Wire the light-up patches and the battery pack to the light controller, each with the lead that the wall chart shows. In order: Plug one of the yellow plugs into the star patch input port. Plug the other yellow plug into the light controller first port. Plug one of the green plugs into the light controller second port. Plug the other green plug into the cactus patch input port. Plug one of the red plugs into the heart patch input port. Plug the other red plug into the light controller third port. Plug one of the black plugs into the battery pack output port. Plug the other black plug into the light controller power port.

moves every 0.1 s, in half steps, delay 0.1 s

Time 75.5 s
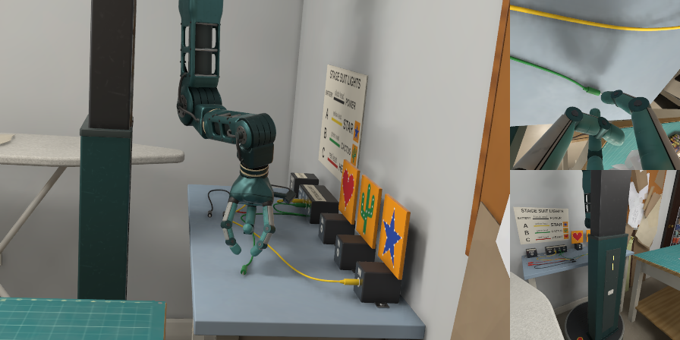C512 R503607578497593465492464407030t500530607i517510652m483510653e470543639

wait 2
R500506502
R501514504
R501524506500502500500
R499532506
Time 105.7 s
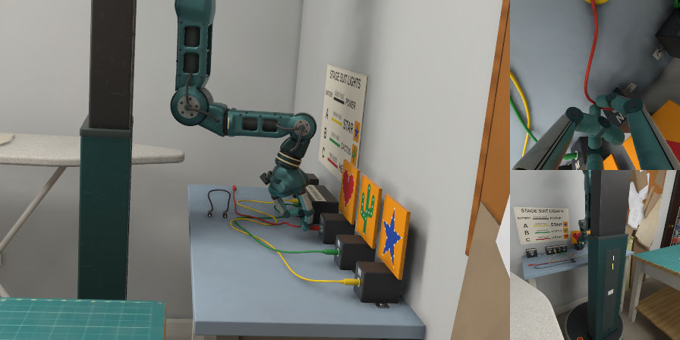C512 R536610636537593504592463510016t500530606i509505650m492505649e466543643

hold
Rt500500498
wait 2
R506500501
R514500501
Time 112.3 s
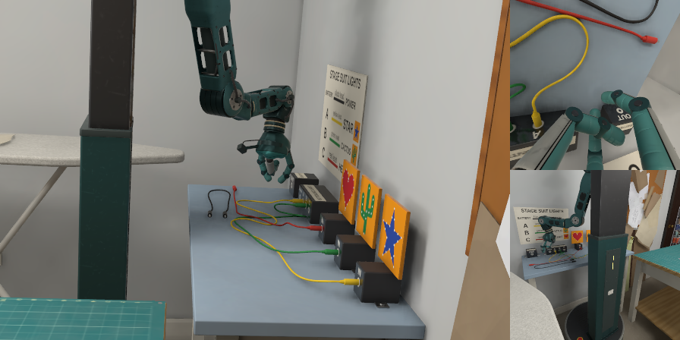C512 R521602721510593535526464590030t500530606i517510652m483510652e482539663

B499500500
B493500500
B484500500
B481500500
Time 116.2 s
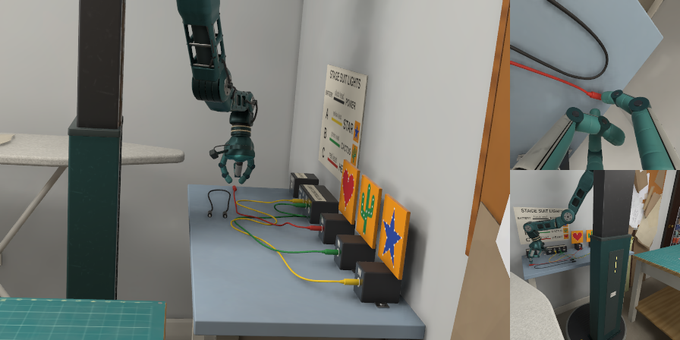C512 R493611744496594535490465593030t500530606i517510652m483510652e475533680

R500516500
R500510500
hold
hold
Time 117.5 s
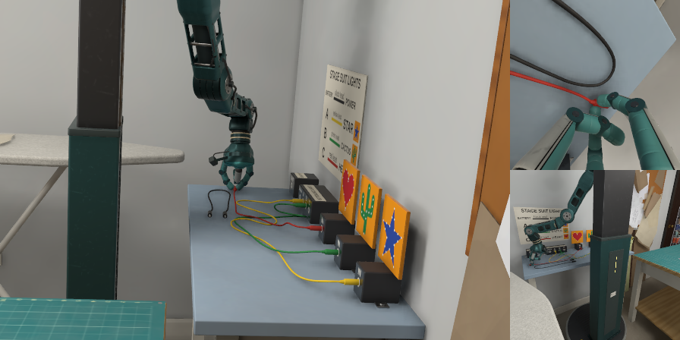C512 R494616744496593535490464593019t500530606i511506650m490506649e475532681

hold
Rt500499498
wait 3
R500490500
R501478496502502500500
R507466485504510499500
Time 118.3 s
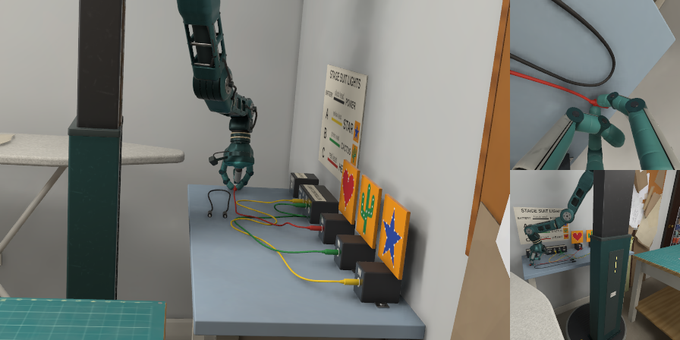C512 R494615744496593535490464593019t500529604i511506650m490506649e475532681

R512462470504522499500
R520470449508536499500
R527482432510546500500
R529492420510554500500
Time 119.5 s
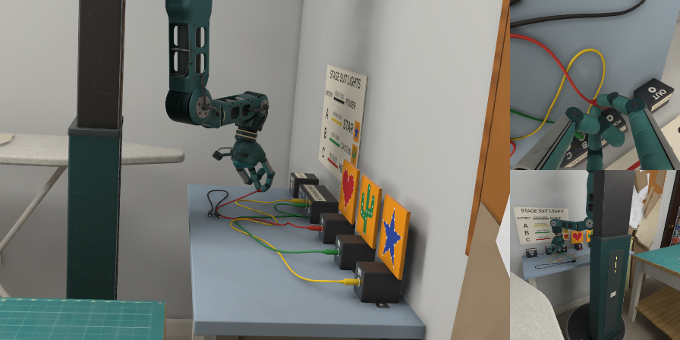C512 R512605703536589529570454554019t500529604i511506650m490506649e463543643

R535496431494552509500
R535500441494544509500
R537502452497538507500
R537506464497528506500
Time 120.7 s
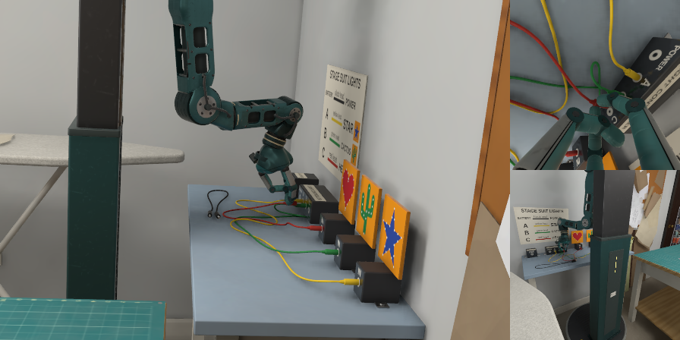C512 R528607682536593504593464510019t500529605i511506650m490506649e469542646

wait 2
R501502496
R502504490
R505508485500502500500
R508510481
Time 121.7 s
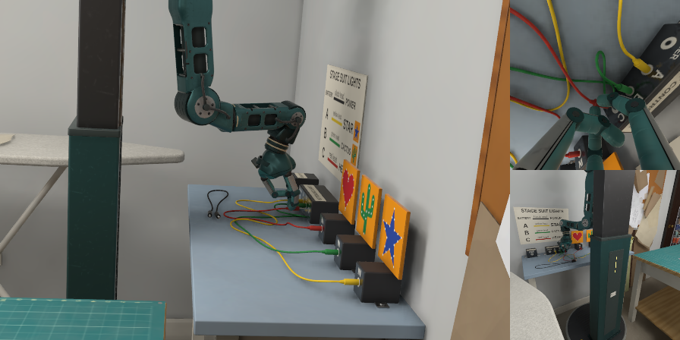C512 R530609677536593504593464509019t500529605i511506650m490506649e469543645

R508500499
R504500501
R502500500
hold
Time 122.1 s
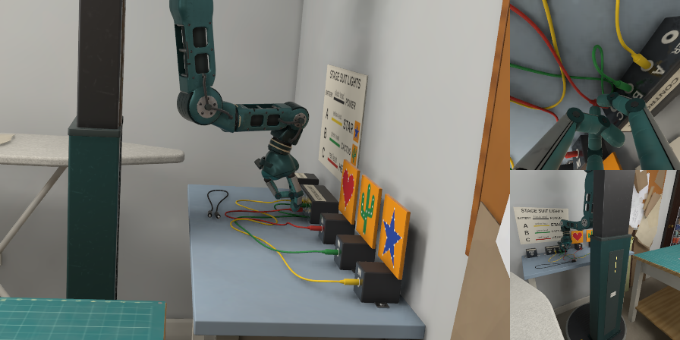C512 R532610677536593504593464509019t500529604i511506650m490506649e470542646

hold
hold
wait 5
R504500499
R508500499
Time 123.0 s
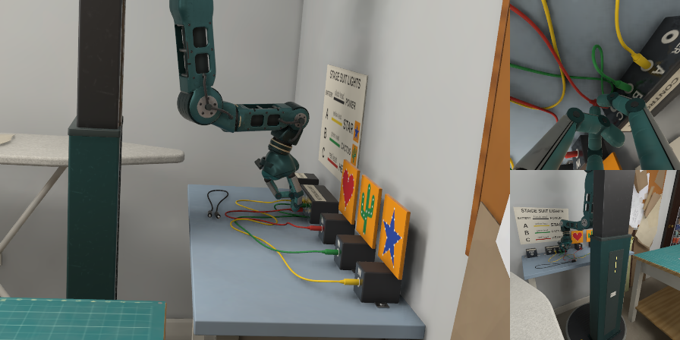C512 R532610677536593504593464509019t500529604i511506650m490506649e470542646

R512500502
R514500503
R514500501
R514500503
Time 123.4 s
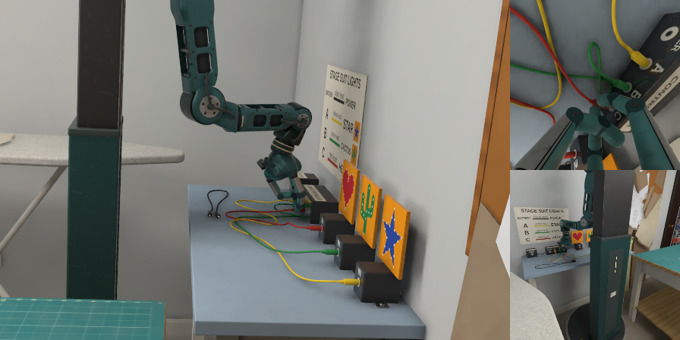C512 R534610677535593504593464509019t500529604i511506650m490506649e472542647

R514498503
R506498501
R502498500
hold
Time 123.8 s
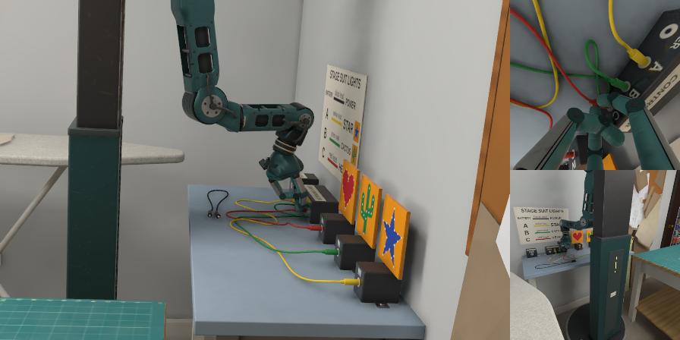C512 R535610677535594504593465509019t500529605i511506650m490506649e473542647

R500500500
hold
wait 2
Rt500501501i508504499m492504499
Rt500501502
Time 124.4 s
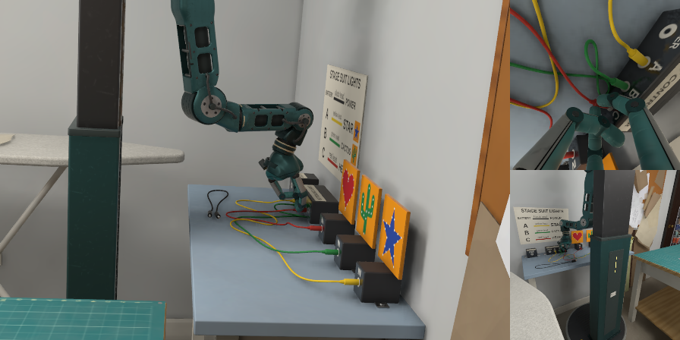C512 R535610677536593504593464509019t500529604i511506650m490506649e472542647

Ri508504499m492504499
Ri506503502m494503502
Rt500499498i500500503m499500503
Ri497498503m503498503
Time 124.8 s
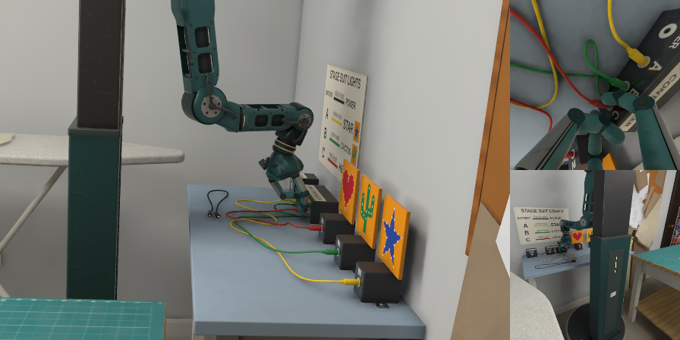C512 R535610677536593504593464509031t500530606i518511648m482510648e472542647

Ri496498502m504498502
Rm502499502
hold
Rt500500501
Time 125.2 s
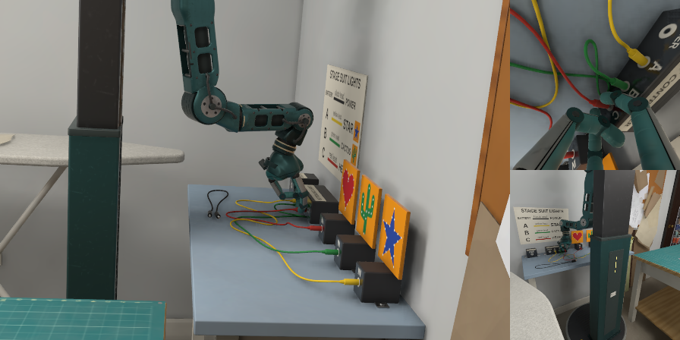C512 R535610677536593504593464509027t500529604i516509652m484509652e472542647

Rt500501501
Rt500501502
hold
R494500501
R486502499500500498500
R482502499
R484500499498498498500
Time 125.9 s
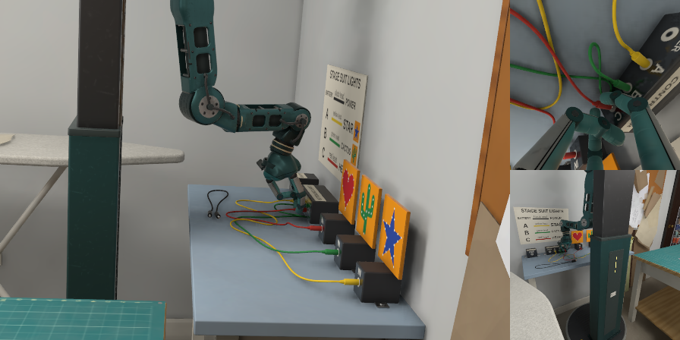C512 R533610677536593504593463509027t500530606i516509652m484509652e471542646

hold
hold
hold
hold
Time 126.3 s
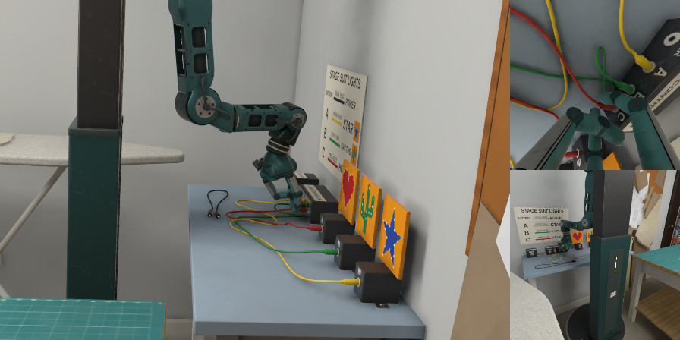C512 R532610677537593504592463510027t500530606i516509652m484509652e469542645

hold
hold
Ri485492493m514492494
Ri484491490m516491490
Ri484491490m516491490
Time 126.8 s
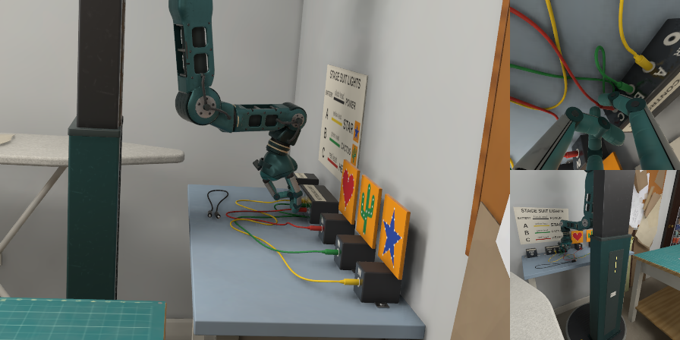C512 R532610677537593504592463510017t500530607i509505649m491505650e469542645

Ri485491489m515491489
hold
hold
Rt500499498
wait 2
R508500501
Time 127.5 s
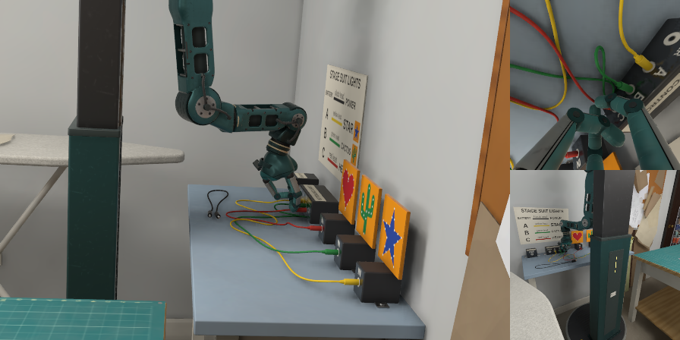C512 R532610677537593504592463510015t500529605i508504648m492505649e469542645

R516500501
R522500502
R528498503
R532496504t500501502
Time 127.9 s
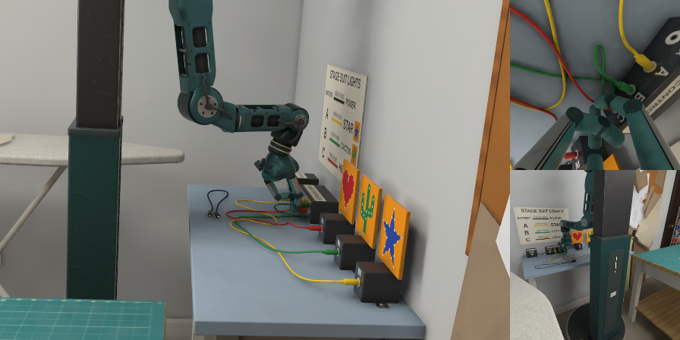C512 R533611677536593503593464511013t500529605i507504648m492504648e471542646

R536496505
R537496507
R537496507t500500498
hold
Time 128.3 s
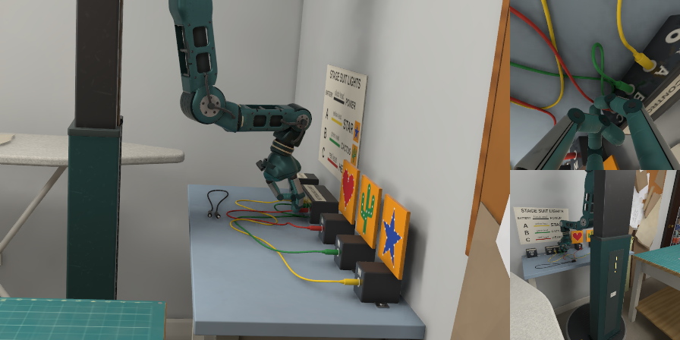C512 R534610677535594503593465511014t500530606i507504648m492504648e473542647

hold
hold
hold
R524496502
R516496503
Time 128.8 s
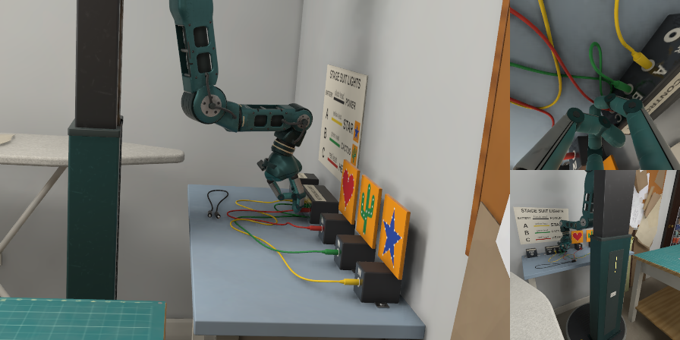C512 R534611677535594503593465511014t500529604i507504648m493504648e473542647

R508498501
R502498500
R498498500
R496498499
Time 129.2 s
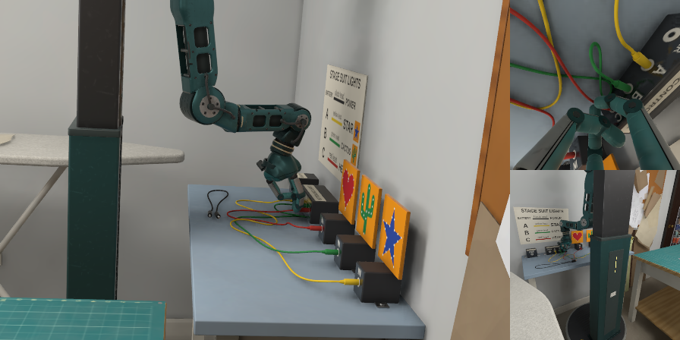C512 R534610677536593504593464510014t500529604i507504648m492504648e471542646

hold
Rt500499499
Rt500499500
hold
Rt500500501
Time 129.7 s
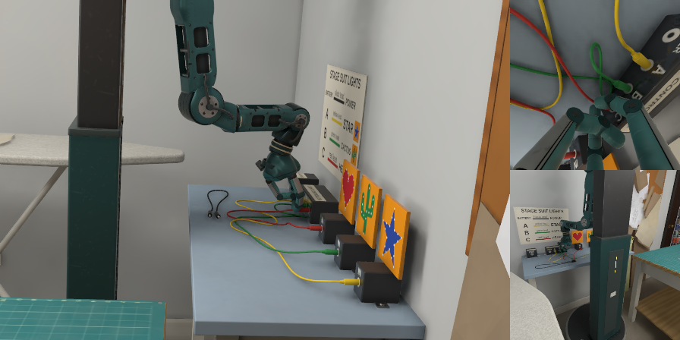C512 R534610677537593504592463510013t500529604i507504648m492504648e471542646

Rt500501502
Ri503502499m497502499
Ri508504499m492504499
Rt500500501
Rt500500498i510506501m490506501
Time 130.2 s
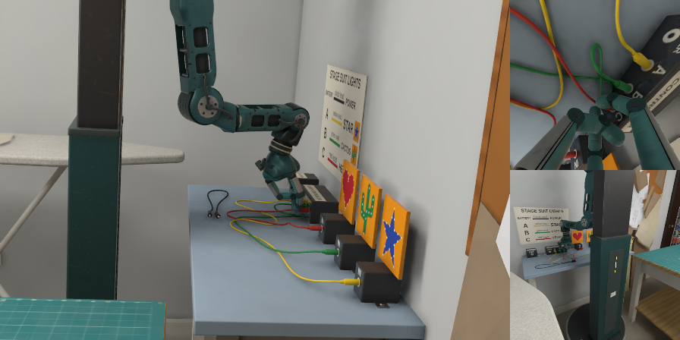C512 R533610677537593504592463510020t500529606i511506647m488507647e470542646

Rt500499498i507504504m494504504
Ri503502504m498501504
Ri499500503
Ri498499502m502499502
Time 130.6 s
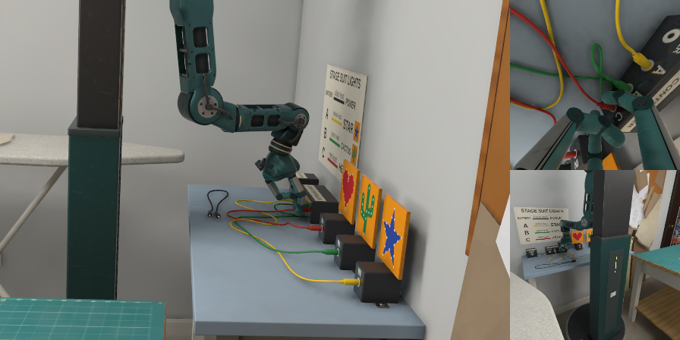C512 R533610677537593504592463510031t500529604i519511651m481511651e470542646

hold
Rt500501501
Rt500501502
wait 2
R496490499
R492478501500502502500
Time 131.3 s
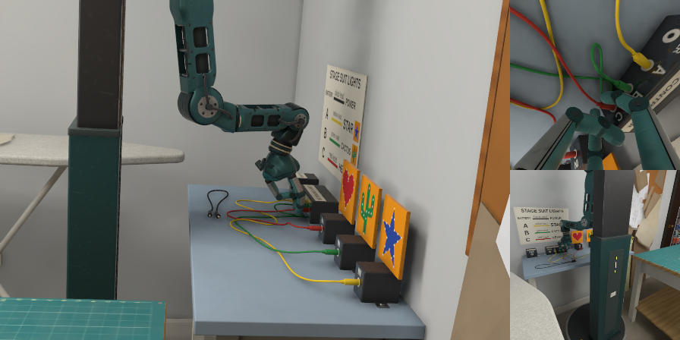C512 R533610677537593504592463510029t500530606i517510652m483510652e470542646

R478470498500510502500
R462470495500520498500
R442480493500532490500
R428494493499542482500
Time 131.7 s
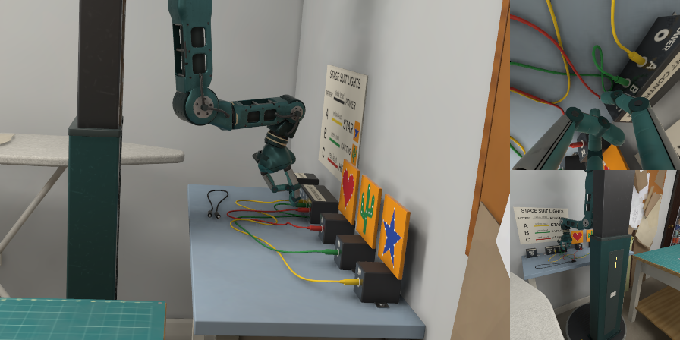C512 R529604676537593501593463503029t500529606i517510652m483510652e466543644

R423500490497550481500
R423502490497556485500
R428498491499560492500
R432494492500562498500
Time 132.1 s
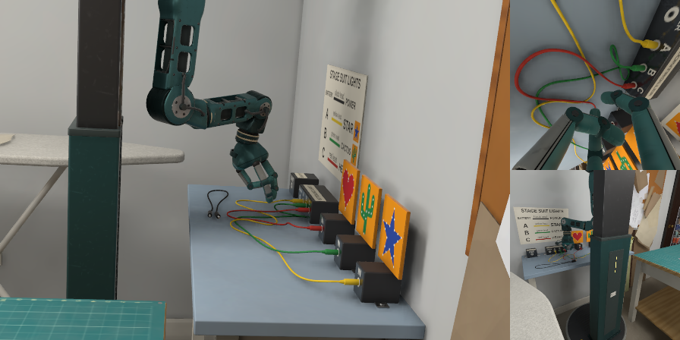C512 R513603674546587484583451472029t500530606i517510652m483510652e453542633

R436490492503562505500
R439488491507562507500
R443486489509560508500
R449486490509556508500
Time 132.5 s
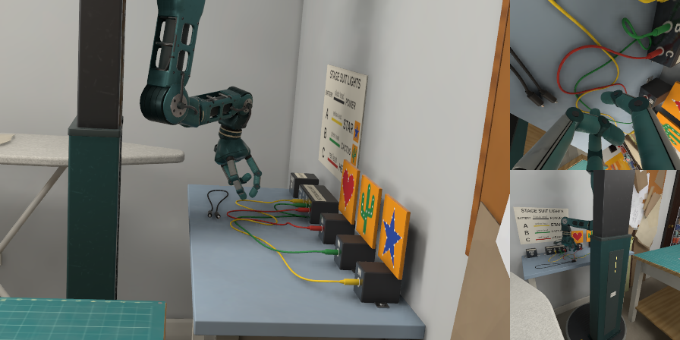C512 R499602672533588467562453438029t500529606i517510652m483510652e451541627

R459486492509548506500
R465488493509540506500
R472490495507532503500
R479492494506526503500
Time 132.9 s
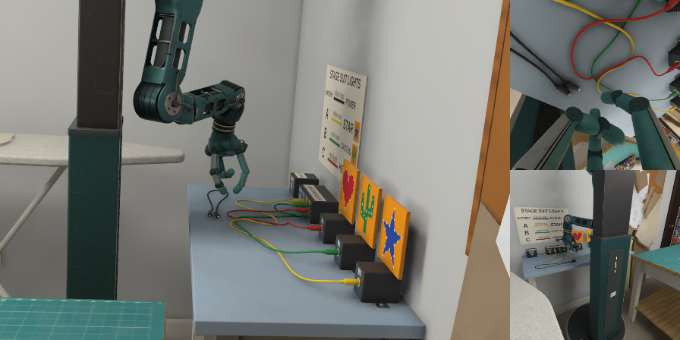C512 R489599670516592464537460416029t500530606i517510652m483510652e448539622

R485494495506518501500
R491496496504510501500
R496498499502504500500
hold
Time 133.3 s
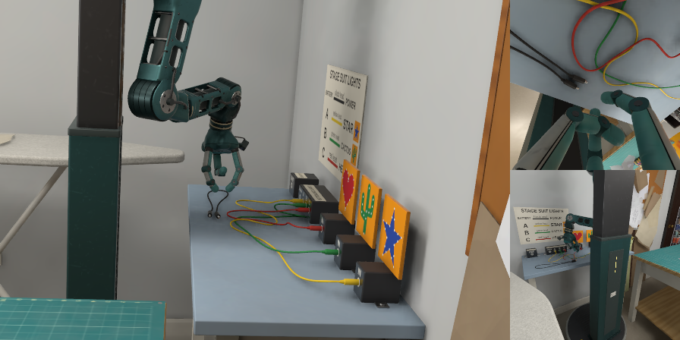C512 R485597669510593465525464410029t500530606i517510652m483510652e446538619

hold
hold
hold
R500504500
R500518500e502518500
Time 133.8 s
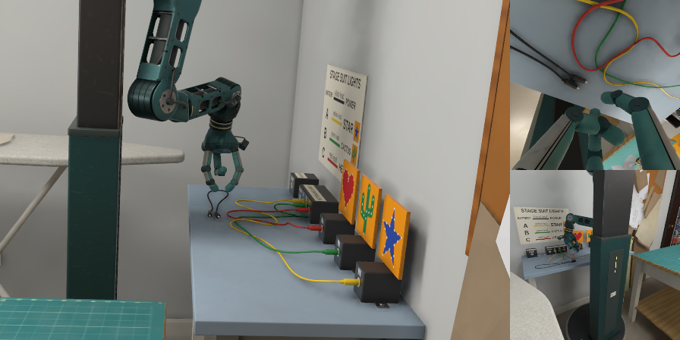C512 R485597669510593466525464410029t500529606i517510652m483510652e446538619

R500534500e500536500
R500540500e500544500
R500536500e500540500
R500524500e500526500
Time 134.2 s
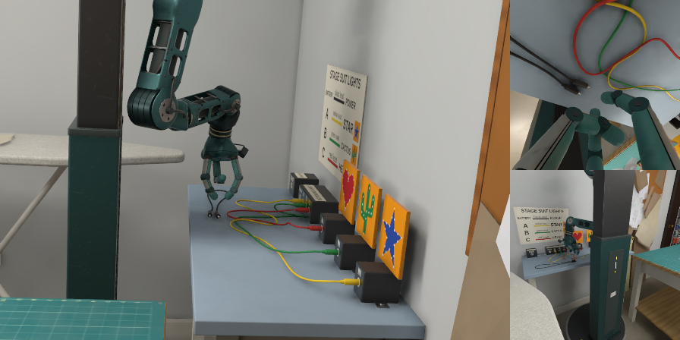C512 R485604669510593466525464410029t500530606i517510652m483510652e446544619

hold
hold
hold
hold
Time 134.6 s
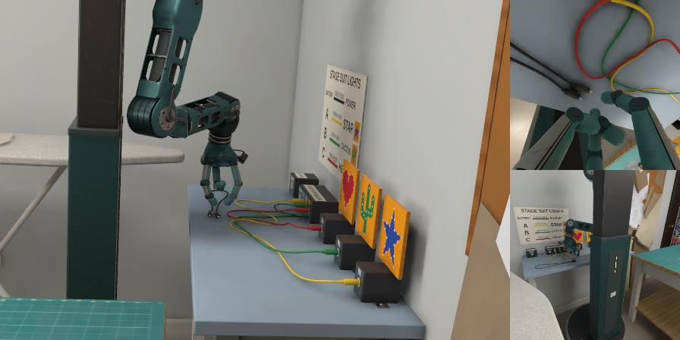C512 R485607669510593466525464410029t500530606i517510652m483510652e446547619

R500506500500502500500
R500514500
R500522500500504500500
R502530502500504500500
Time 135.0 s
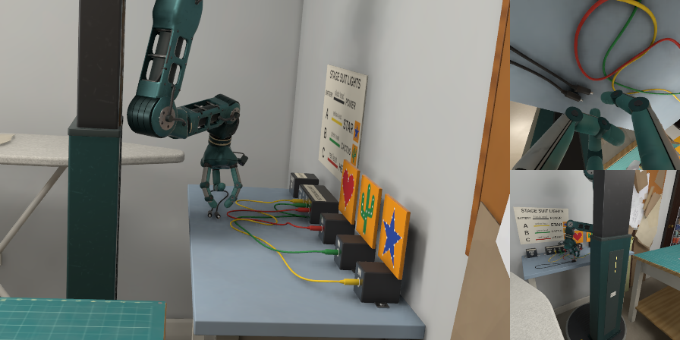C512 R485609669509593465524464410029t500530606i517510652m483510652e446547619

R502530502
R500526500500502500500
R500518500
R500512500
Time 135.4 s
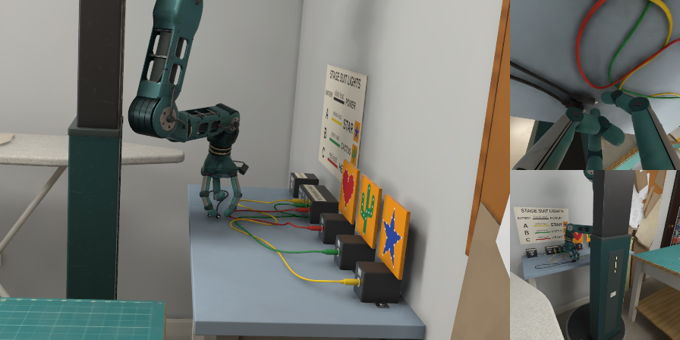C512 R485615669508593465522464409029t500530606i517510652m483510652e447548619

R499506504
R497502506
R494500509
R493500515
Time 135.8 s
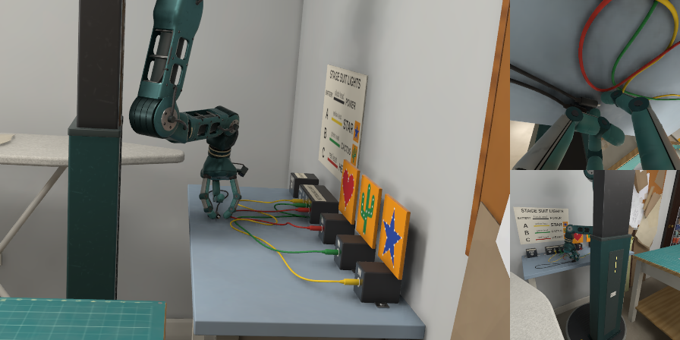C512 R485616670508593465522464409029t500530606i517510652m483510652e447548619

R492500519
R492500519
R495500517
R497500516
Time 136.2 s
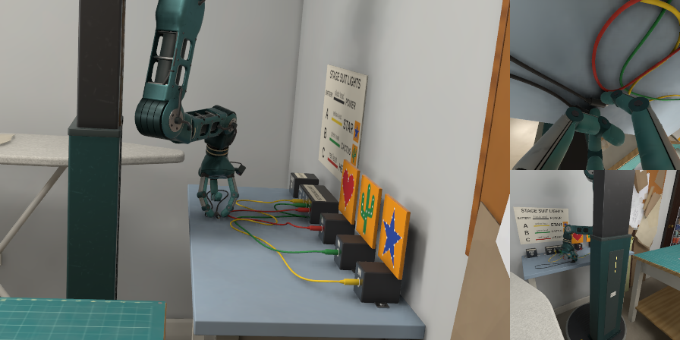C512 R483616674509593465522464409029t500530606i517510652m483510652e450549620

R498500510
R499500506
hold
hold
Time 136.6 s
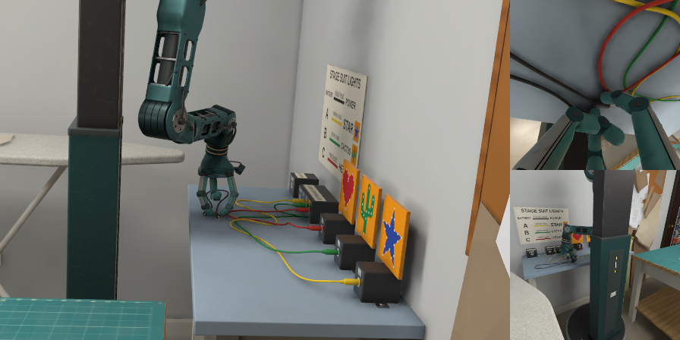C512 R483616676508593465522464409029t500529606i517510652m483510652e452549621

hold
hold
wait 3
Ri487492494m514492494
Ri484491491m516491491
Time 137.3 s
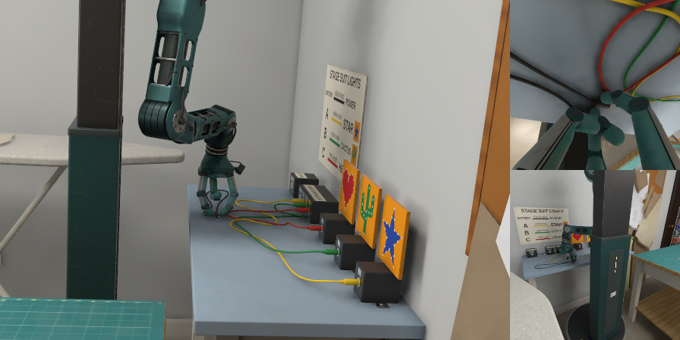C512 R483616676508593465522464409028t500529606i516510652m483510652e452549621

Ri484491490m516491490
Ri485491489m515491489
hold
hold
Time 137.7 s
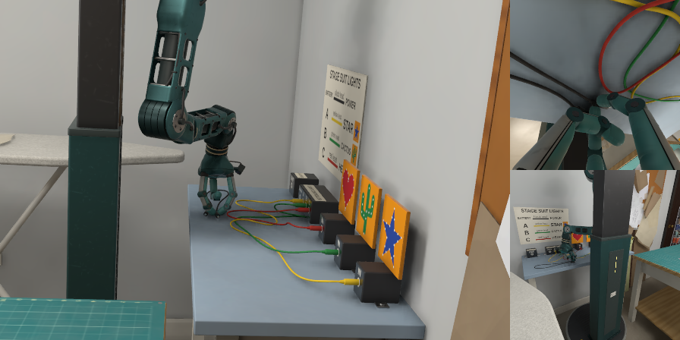C512 R483616676508593465522464409019t500530606i511506649m490506650e452549621

Rt500500499
Rt500499498
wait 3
R502488500
R502476502500498500500
R507466518500490500500
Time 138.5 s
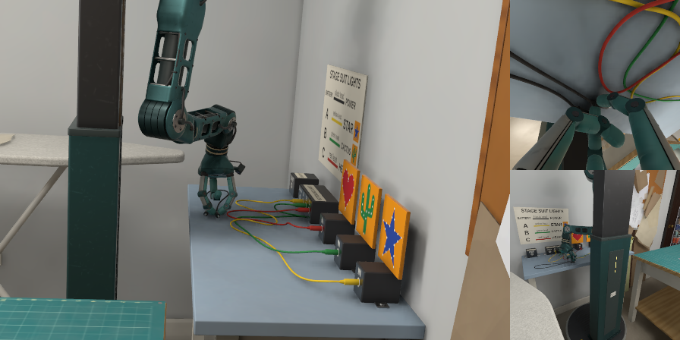C512 R483615676508593465522464409018t500529604i511506649m490506650e452549621

R513462537500480500500
R525470562500468500500
R532482579500458500500
R538492590500450500500
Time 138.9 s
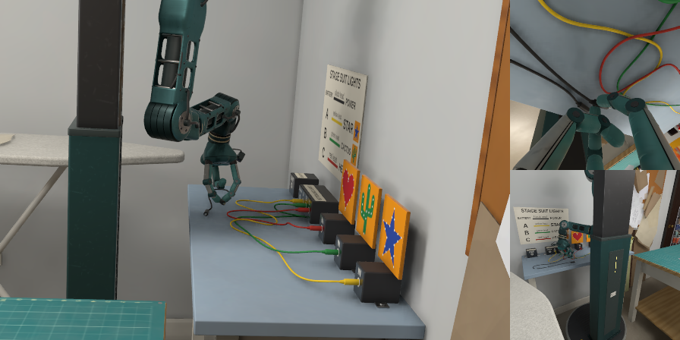C512 R486608683514593467535464413018t500528604i510506649m490506650e455551628

R539496595500446502500
R541498597500446502500
R541498597500446500500
R541496595500446500500
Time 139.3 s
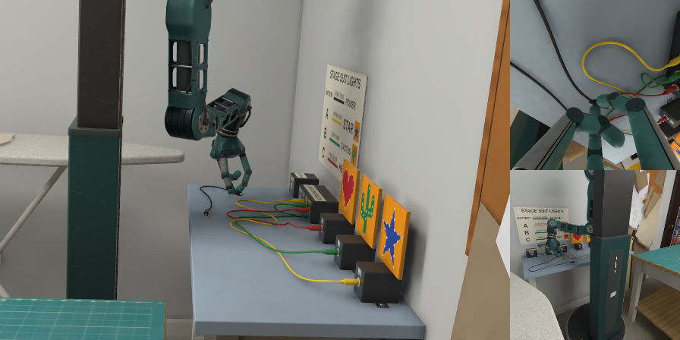C512 R494607704525593474565464433018t500529604i510506649m490506650e464552647

R541496595500446500500
R541498595502446500500
R542498593502446500500
R542496589502448500500
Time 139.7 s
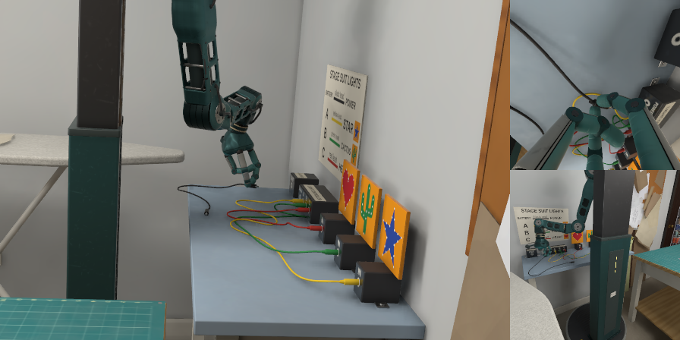C512 R503606725533593486586464464018t500528604i510506649m490506650e473548666

R541496585500452500500
R541500573500458500500
R540504560502466500500
R539508544502476500500
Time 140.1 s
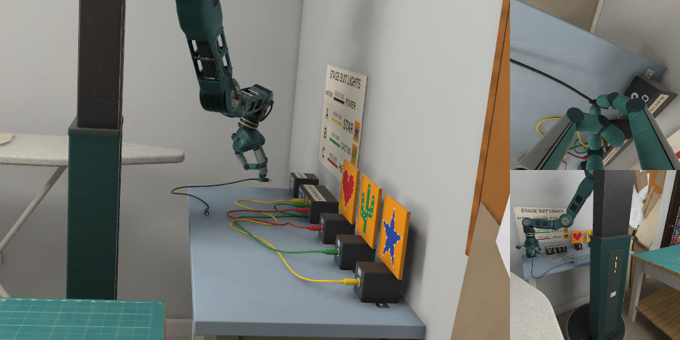C512 R512606743536593498593464497018t500529604i510506649m490506650e481538684

R537510531500484500500
R529510518500490500500
R519506508
R510504502
